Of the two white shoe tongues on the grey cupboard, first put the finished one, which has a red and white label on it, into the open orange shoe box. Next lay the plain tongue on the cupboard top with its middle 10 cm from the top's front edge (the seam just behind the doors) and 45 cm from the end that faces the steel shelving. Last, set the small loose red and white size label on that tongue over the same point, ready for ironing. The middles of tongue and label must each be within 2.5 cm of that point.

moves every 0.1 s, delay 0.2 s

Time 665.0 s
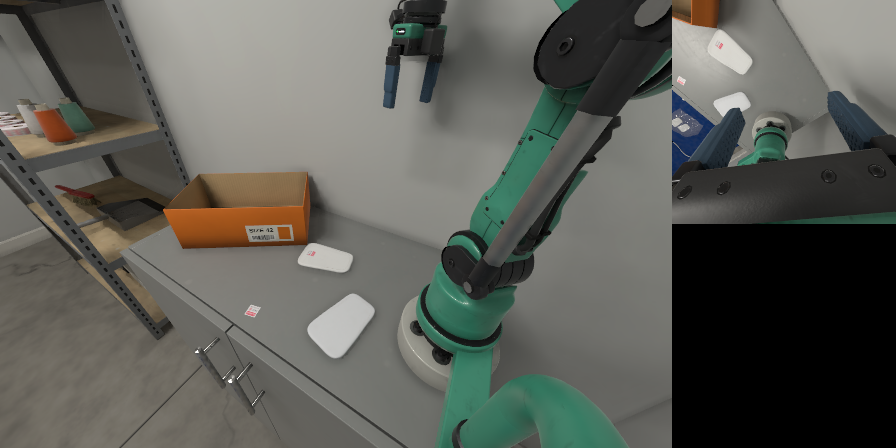C537 R529520360499600503584499554076

hold
R498503499501499501500
R495507498502498501500
R488516496504496503500
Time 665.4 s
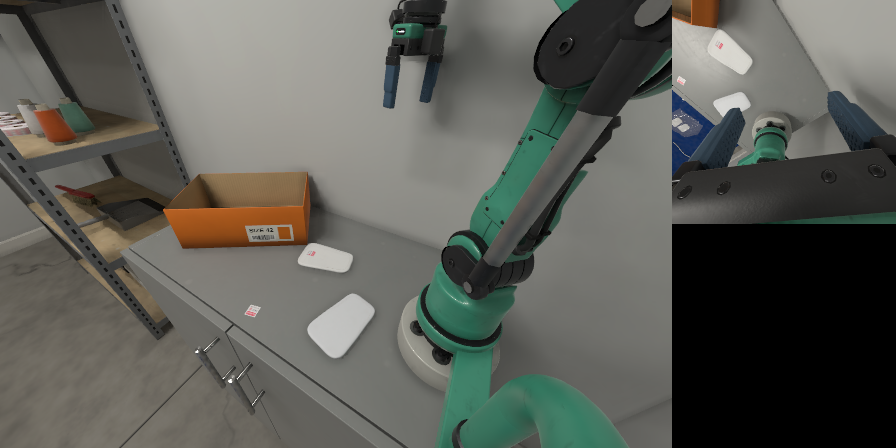C537 R528520360499600504584499554076

R481526494506493505500
R476534492508490506500
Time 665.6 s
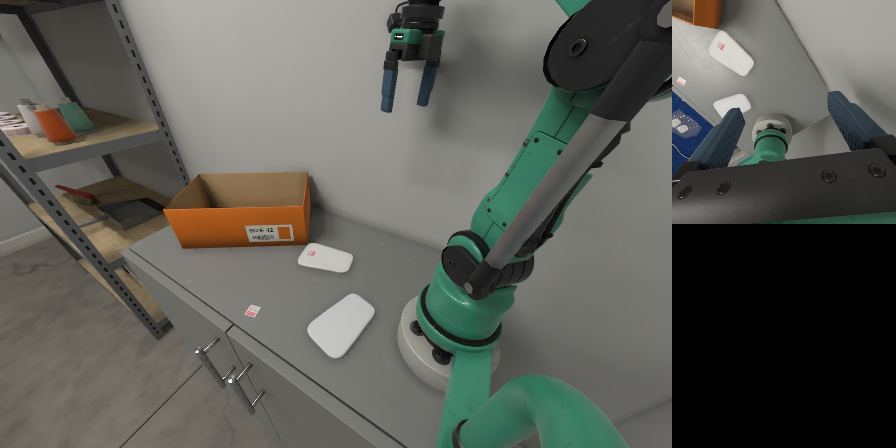C537 R527522360498600506583499556076

R473539491510489506500
R472541491510488506500
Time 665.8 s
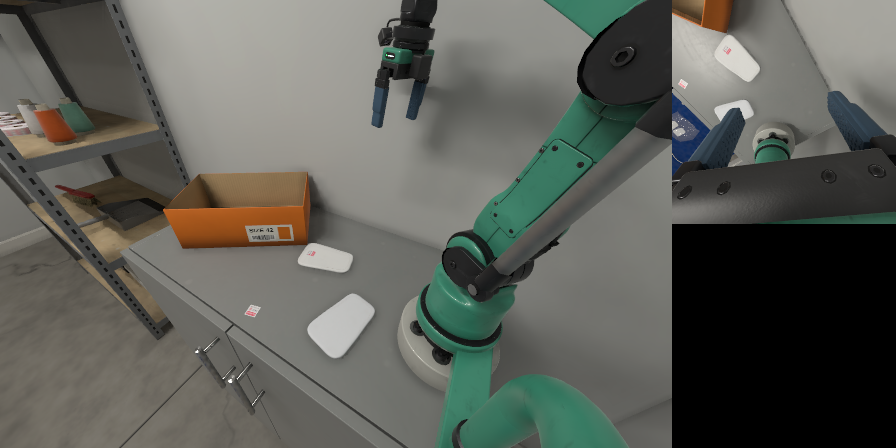C537 R522528358493599510579499561076

R472542491509488505500
R473544491508488504500
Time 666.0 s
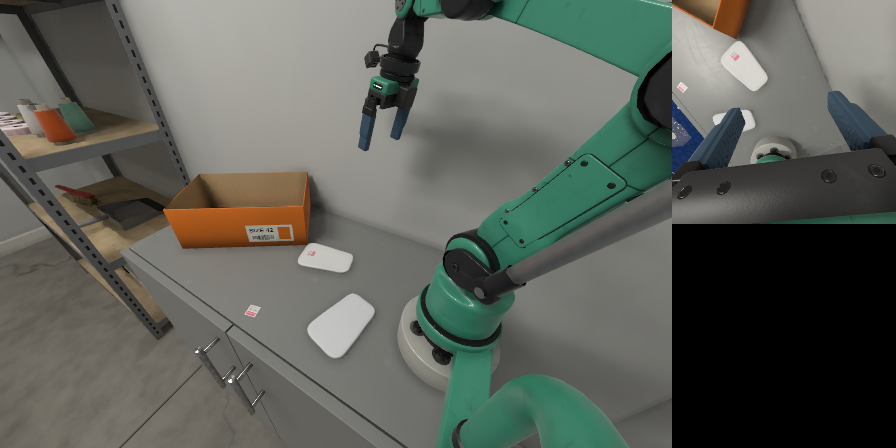C537 R516537356488598517574497567076

R474545491506488504500
R476545491504487503500
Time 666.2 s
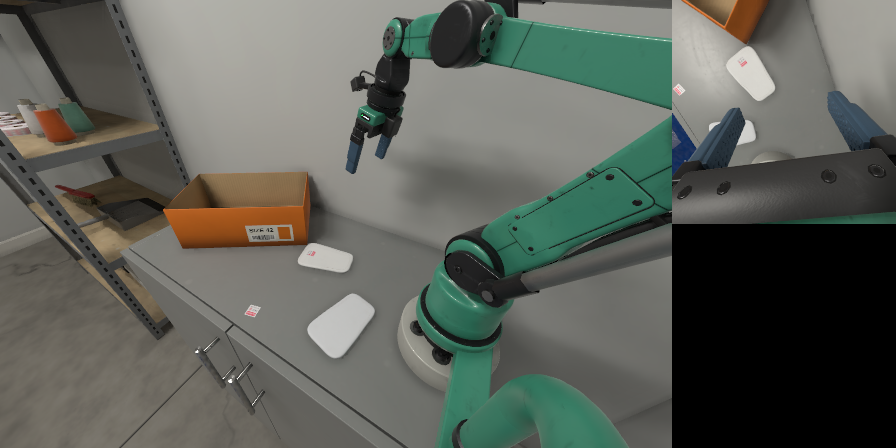C537 R510546354483596522568495573076

R477546492502487501500
R479546493500487500500
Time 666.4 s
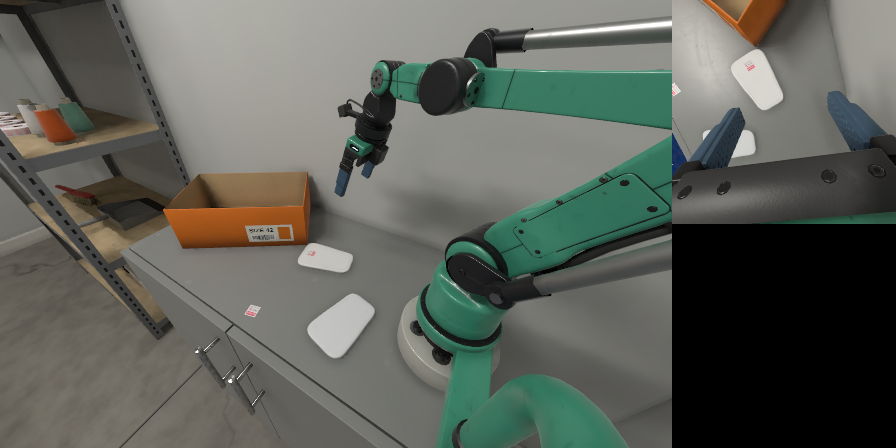C537 R505556352478594524561494579076

R481546494497487499500
R484545495495486498500
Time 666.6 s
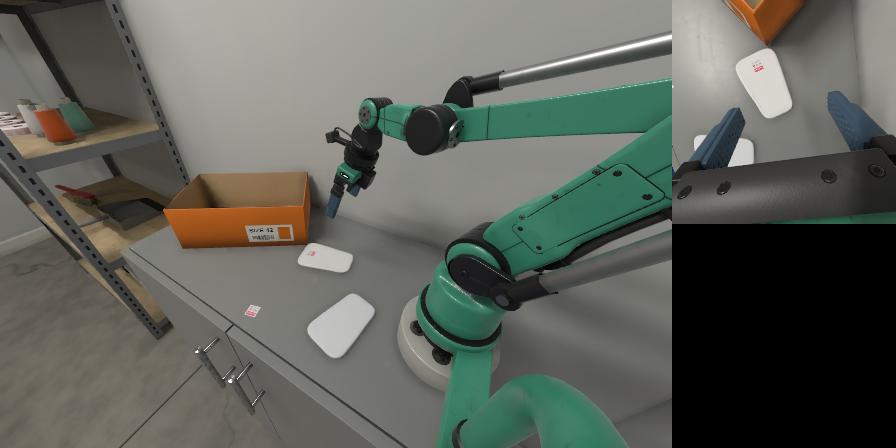C537 R500567351476594523553493585076

R487542495494487498500
R491533496495490499500
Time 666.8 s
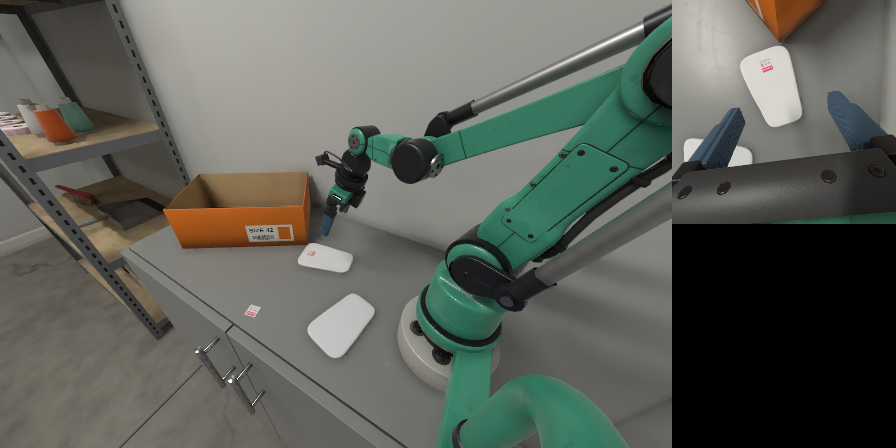C537 R496577350474595518544495590076

R494522497496494499500
R497511498498497499500
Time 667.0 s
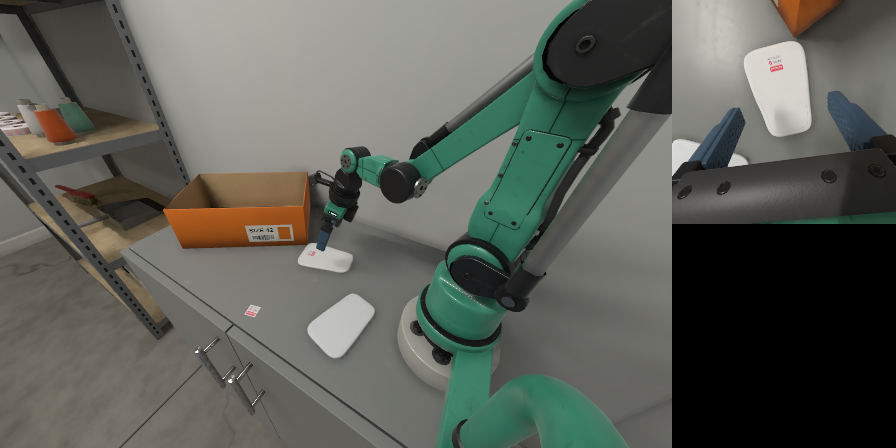C537 R493585349474596512536498593076

hold
R500501500
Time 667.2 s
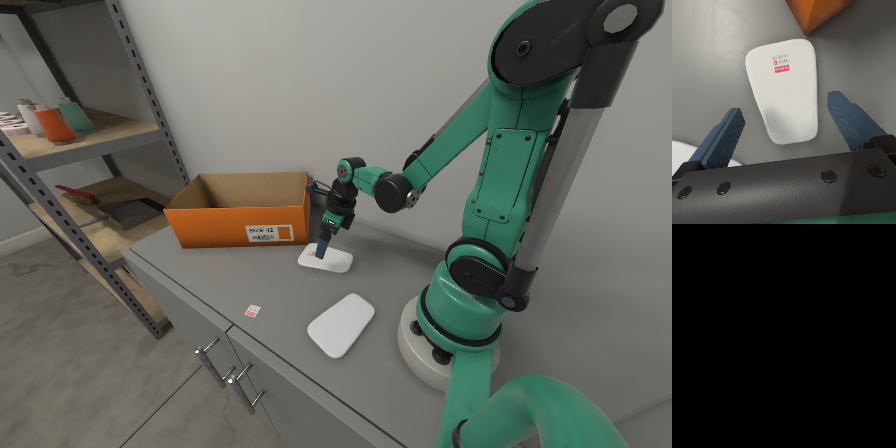C537 R492589348475596509532500595076

hold
hold
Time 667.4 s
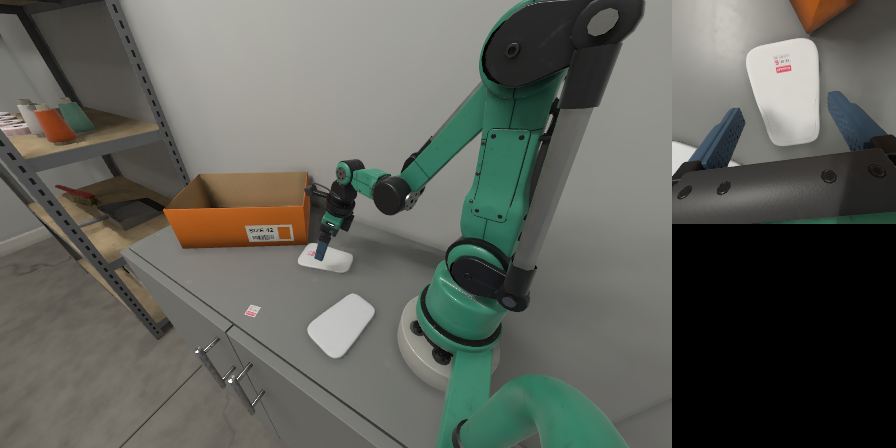C537 R492590348475596509532500595076

R501504501
R501510501
R502516500
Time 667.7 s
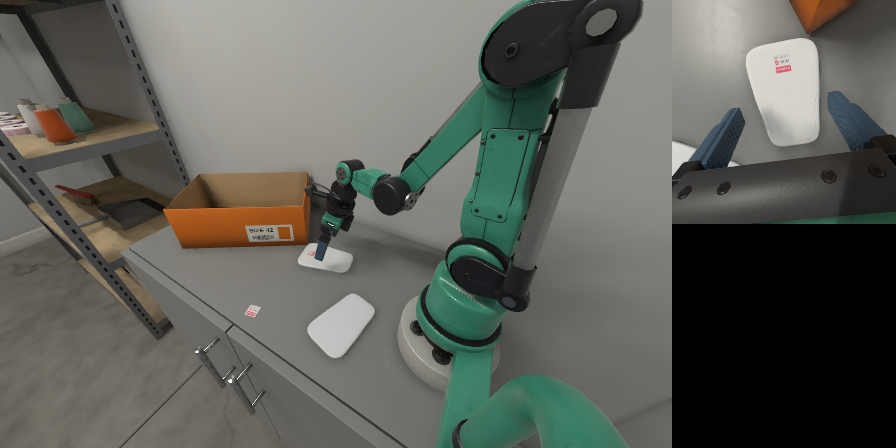C537 R492590348475596509532500595076

R503520500
R502519500
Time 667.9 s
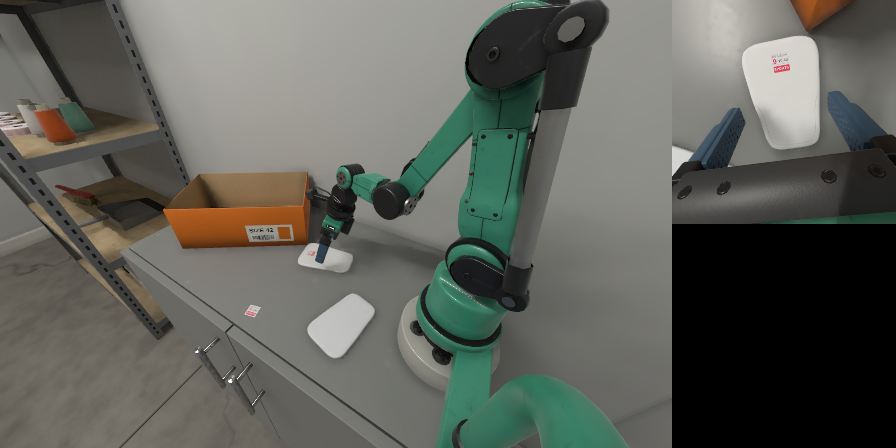C537 R492592348475596509532500595076

R501513500
R500506500
